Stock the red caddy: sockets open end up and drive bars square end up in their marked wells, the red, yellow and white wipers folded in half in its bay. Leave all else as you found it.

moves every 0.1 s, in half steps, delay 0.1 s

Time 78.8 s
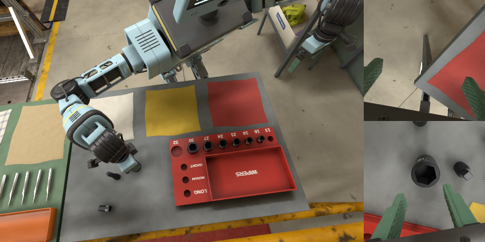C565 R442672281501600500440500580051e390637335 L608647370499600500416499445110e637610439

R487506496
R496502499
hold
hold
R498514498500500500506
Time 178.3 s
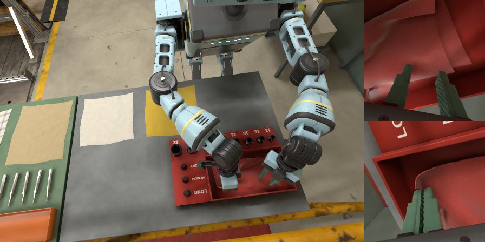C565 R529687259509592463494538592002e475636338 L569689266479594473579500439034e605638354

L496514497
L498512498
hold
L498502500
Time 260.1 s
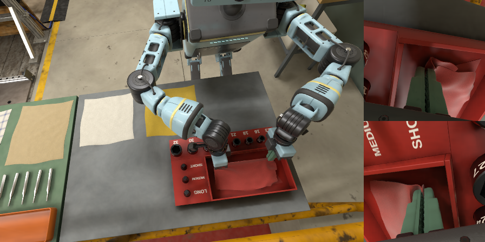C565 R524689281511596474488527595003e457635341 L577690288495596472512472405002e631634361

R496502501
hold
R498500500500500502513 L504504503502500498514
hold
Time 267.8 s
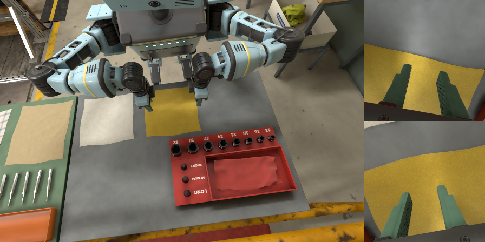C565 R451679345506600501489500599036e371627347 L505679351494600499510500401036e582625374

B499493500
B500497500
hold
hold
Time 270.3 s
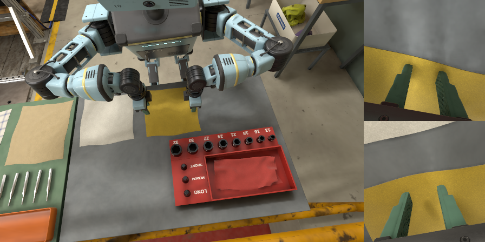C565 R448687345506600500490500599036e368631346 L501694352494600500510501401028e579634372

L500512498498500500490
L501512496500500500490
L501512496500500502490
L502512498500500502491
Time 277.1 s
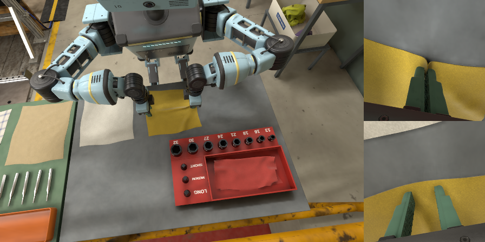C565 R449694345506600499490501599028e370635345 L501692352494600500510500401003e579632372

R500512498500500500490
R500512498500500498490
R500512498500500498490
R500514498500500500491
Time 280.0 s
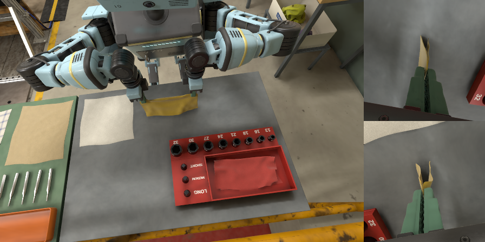C565 R449664343506600497489504599003e370620348 L501664351495600495511496401003e578618375

R502456480492500499500 L504452480492498499500e495478505
R503456474492500499500 L502454476490500498500
R505456472492498499500 L503456474492500499500
R505458470492498501500 L503458472492498499500
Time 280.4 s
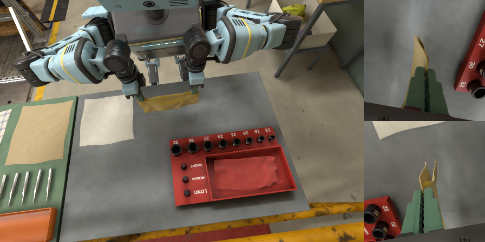C565 R450653339507599492488509599003e371615349 L502654346495599490512490401003e577613376

R505462470492500501500e509476506 L503462474492498501500
R502468476492500499500 L504468480494500499500
R501476484 L502476486496500499500
R499488492 L499488492
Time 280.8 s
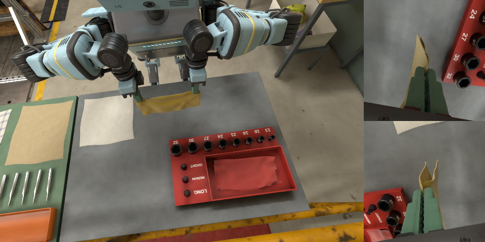C565 R451646333508599487488514598003e373611350 L503646341496599485512486402003e575610376

R500496498498500500500 L501498496498500500500
R502500500
hold
hold
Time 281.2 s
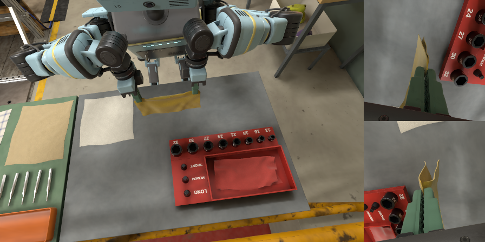C565 R451644332508599486488515598003e373610350 L503645340496599484512484402003e575609376

hold
hold
hold
B500501500
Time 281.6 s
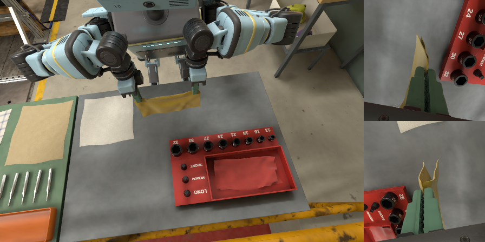C565 R451645332508599486488515598003e373610350 L503645340496599484512484402003e575609376

B500504500
B501508500
B502512500
B502516500
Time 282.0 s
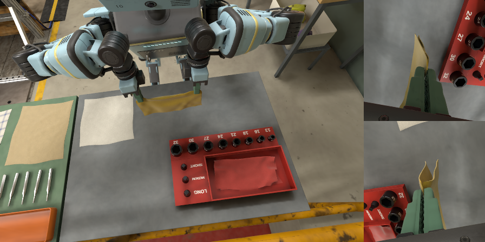C565 R453645332508599486488515598003e375610350 L505645340496599484512484402003e576609376

B502520500
B502524500
B502528500
B503530499
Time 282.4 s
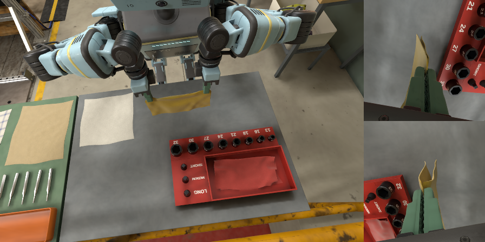C565 R462645333508599486488515598003e383610350 L515645340496599484512484402003e585609377

B503532499
B503534500
B504536500
B504536500
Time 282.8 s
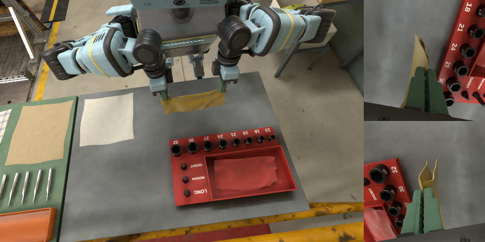C565 R477645333508599486488515598003e398610351 L529645341496599484512484402003e599609377

B504537500
B503537499
B503536499
B504535500
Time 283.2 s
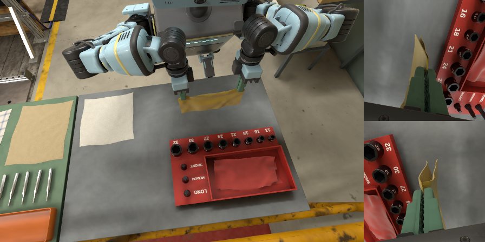C565 R494645334508599486488515598003e414610351 L546645341496599484512484402003e616609377

B504534500
B503532500
B502529500
B502526500
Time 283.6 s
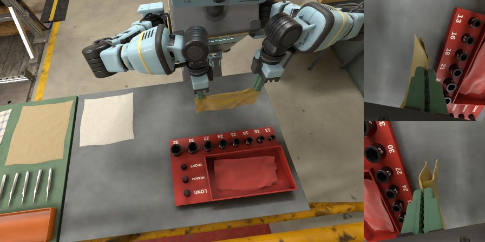C565 R509645334508599486488515598003e429610352 L561645341496599484512484402003e631609377

B502522499
B502519499
B502515500
B502511500
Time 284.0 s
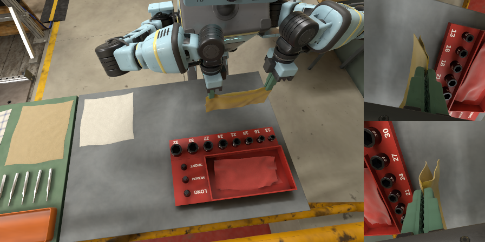C565 R518645334508599486488515598003e439610352 L570645342496599484512484402003e641609378

B501507500
hold
hold
hold
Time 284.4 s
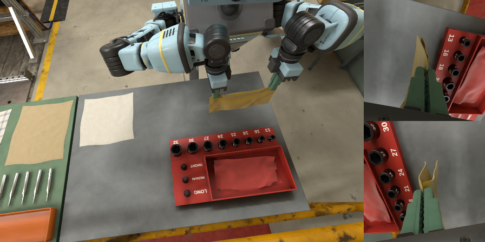C565 R520645334508599486488515598003e443610352 L573645342496599484512484402003e645609378

hold
hold
hold
hold
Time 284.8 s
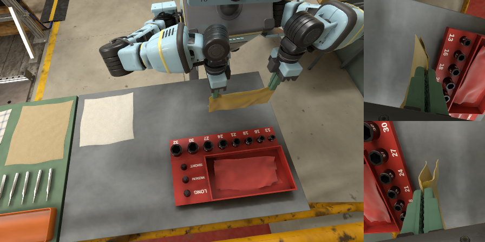C565 R520645334508599486488515598003e443610352 L572645342496599484512484402003e644609378

hold
hold
hold
R501498484498500500500 L501498484498500500500
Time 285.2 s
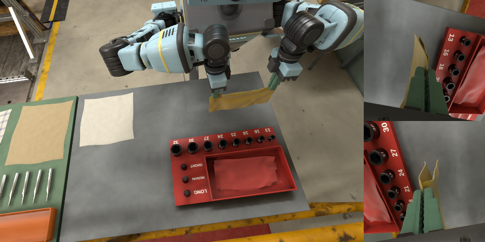C565 R520645334508599486488515598003e443610352 L572645342496599484512484402003e644609378

R502496466496500499500 L502496466496500499500
R501496447492500499500 L505496448494500499500
R503494438490500498500 L507494436492500499500
R504494432490500498500 L506494432490500498500
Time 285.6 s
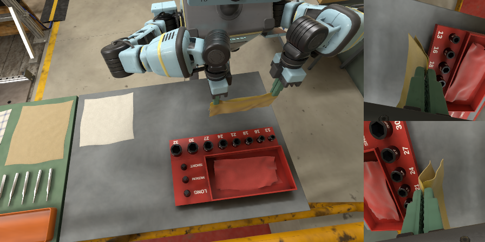C565 R521644326508598482488519597003e444611351 L573644333496598480512481403003e643610376

R502494429490500498500 L504492430490500500500
R502494429490500500500 L506492430490500500495
R502492429488500500500e517496495 L506492430490500498500e479496490
R502492429488500498500e517498495 L507492428490498498500
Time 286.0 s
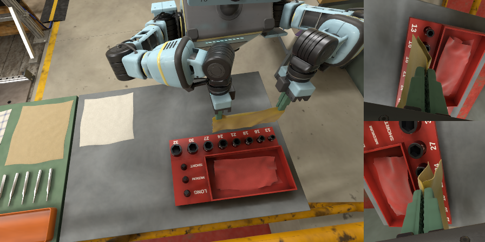C565 R521642310509597475488526596003e448612350 L575643317497596474512474404002e639611373

R502492429488500498500e519500493 L506492430488498498500
R502496431490500498500e522504492 L506494432488500498500
R504496434490500498500e521502494 L508496434490500498500
R503500438490500500500 L507502438490500498500
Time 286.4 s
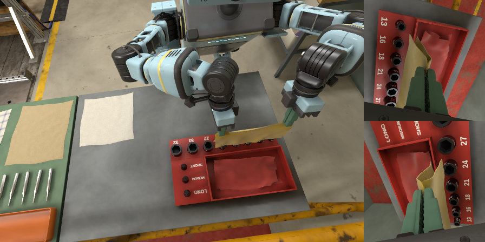C565 R522641295510594469488533594003e452612348 L576641302498594467512467406002e633610370

R504502442488500500500 L508504443490500498500
R506506444490500498500 L508506445490500498500
R506508444490500498500 L508508445490500498500
R506510444490502498500 L508510445490500498500
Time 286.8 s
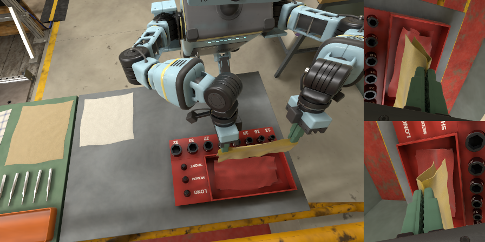C565 R523642282511592462488539591003e458613346 L577642289499592460511461409002e628612367

R506508444490502500500 L508508445490500500500
R506508444490500500500 L508506446490500500500
R508508445488500498500 L508508446490498498500
R506508446490500498500 L508508445490498498500
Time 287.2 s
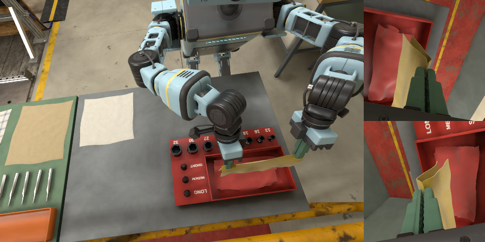C565 R525644269511589456489545588003e464616345 L579644277499589454511455412002e623614364

R506508446490500498500 L508508446490500498500
R506510452490500498500 L506508452490500498500
R505510460490500498500 L505512460490500498500
R503514470492502499500 L503516470492500499500
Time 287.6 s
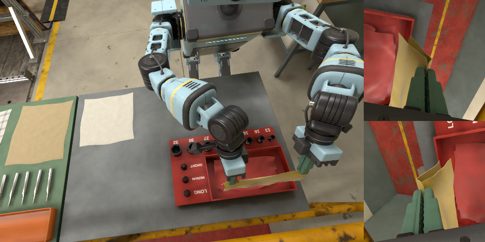C565 R526646259513586450489551585003e471618343 L580646266500586449511449415002e615617361

R504522480 L504522480
R500528488498500500500 L502526488498500500500
R499528494 L501530494
R498530498498500500500 L501530496498500500500
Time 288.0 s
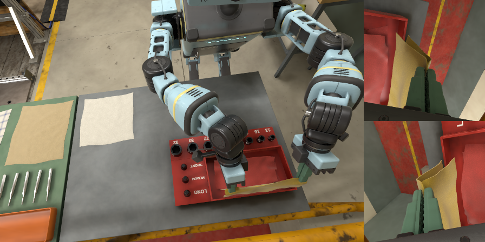C565 R527651255513584448490554584003e474621343 L581651262501584446510446416002e613620360

R500530498 L500530498
R500528498 L502528498
R500524498 L502524498498500500500
R500514500498500502500 L500514500
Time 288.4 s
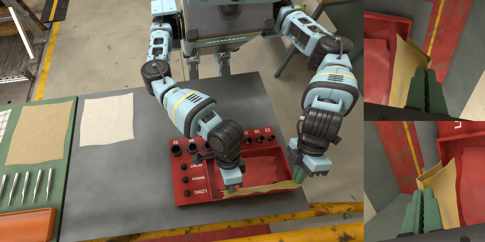C565 R527657254513584447490554583003e472624342 L581658261501584445510446417002e615623359

R500504500
hold
L500500500
hold
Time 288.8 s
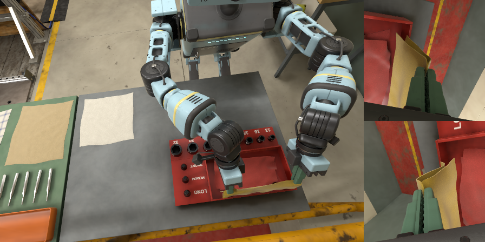C565 R527659254513583446489555583003e471625342 L581659261501583445510445417002e616624359

hold
hold
hold
hold
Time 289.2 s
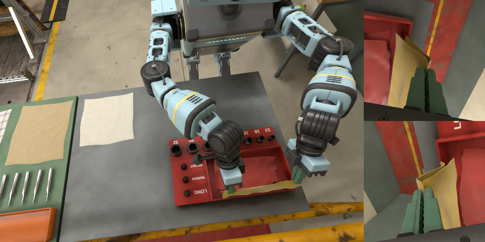C565 R527659254513583446489555583003e471625342 L581659261501583445510445417002e616624359

R498502500 L500502500
R497512504502500500500 L500510502502500500500
R497522506 L499520506
R497526508502500498500 L499526508502498500500
R498524512504500499500 L500526512502498500500
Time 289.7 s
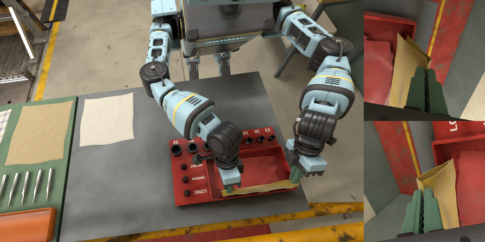C565 R526662255513584447489554583003e470626342 L580662262500584446510446416002e617625359

R497526518506500501500 L499524516506500499500
R496526524510500502500 L500526522510500500500
R495528526512500502500 L497528526512500502500
R497528528510500502500 L497530530510500502500
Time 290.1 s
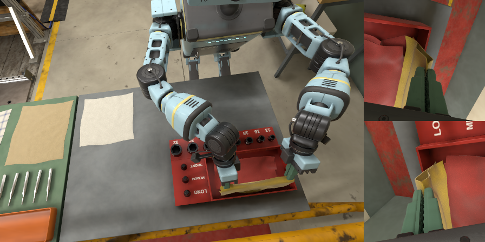C565 R526667259513587452489549586003e467629341 L580668266500587450511451414002e619627359

R497530530510500502500 L497530530510500500500
R494530531512500502500 L497530530510500500500
R495530530512500502500 L497530530512500502500
R497530530510500502500 L499530530512500502500
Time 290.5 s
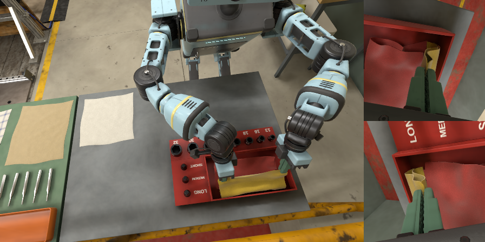C565 R525674266512591459489542590003e464631341 L579675273499590457511458410002e622629360

R497528530512500502500 L497528530512500502500
R495528530512500502500 L495528530512500500500
R495526528510500502500 L497524528510500500500
R497522526506500501500 L497522526506500501500
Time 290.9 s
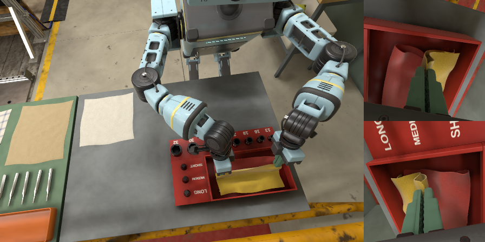C565 R524681272510594467488534593003e461633341 L578681280498594465512466407002e625632360

R497518526506500501500 L497520526506500501500
R495518528506500501500 L497518526506500501500
R495516526506500501500 L498516524506500501500
R496514522506500501500e489500502 L498516522506500501500
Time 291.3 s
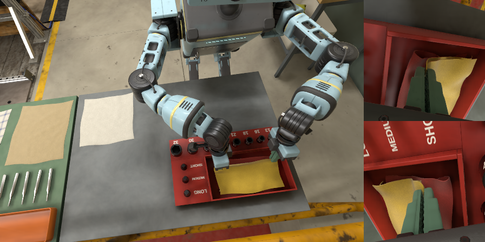C565 R523685278510595470488531594003e458635342 L577685286497595469512470405002e628633361

R498510514e494496501 L500510514e502494500
Le502488502
hold
hold
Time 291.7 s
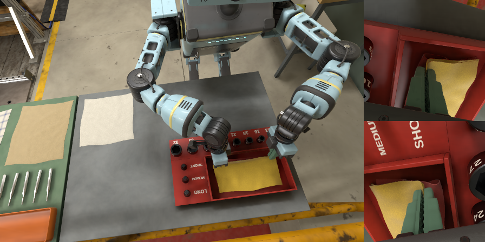C565 R523686281510596472488529595003e457634342 L577687288497596471512472405002e630633362

hold
R500500500500500500516 L500500500500500498516
hold
hold
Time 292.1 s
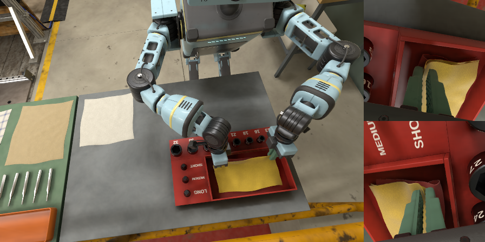C565 R523686281510596472488529595013e457635342 L577687288498596471512472405015e629633362

hold
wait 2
R500498500 L500498500
R500494498 L500494500
R500488500502502500500 L500490500
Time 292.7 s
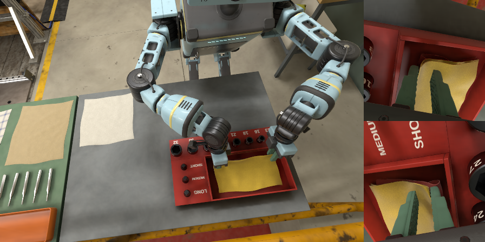C565 R523686281510596473488529595019e457634342 L577686288498596471512472405018e629633362

R499480504 L499482504
R499476506502500500500 L499476508502498498500
R498472510 L500472510504498499500
R498472512504500501500 L498470510
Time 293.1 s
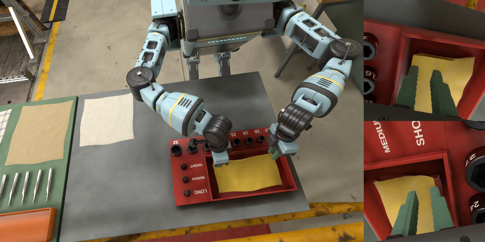C565 R523682282509596474488527596019e457633342 L577682289498596472512473405018e629631362

R500470510 L498470510502500500500
R500468510504500501500 L498470510504500501500
R498464510506500501500 L500464510506500501500
R498462510508500501500 L498460512508500501500
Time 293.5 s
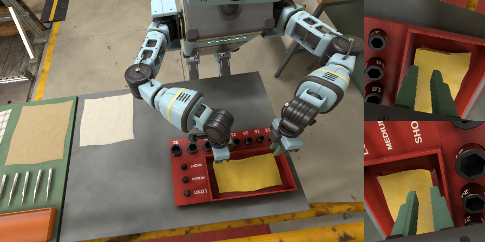C565 R523675284509597477488524596019e457629343 L577675291498597475513475404018e629627363

R498464510506500501500 L498464510508500501500
R499470508506500501500 L499470508506500501500
R499482504 L499484504
hold
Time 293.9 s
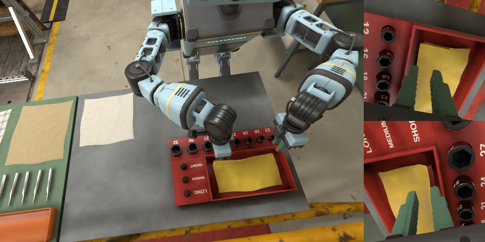C565 R522667286508598481488520597019e458626343 L577668293497598479513480403018e628624363

L500500500
hold
R500500502500500500518 L500500502500500500517
R499500516502498500500 L499500516502500500500
R498500532504498501500 L498500532504500501500
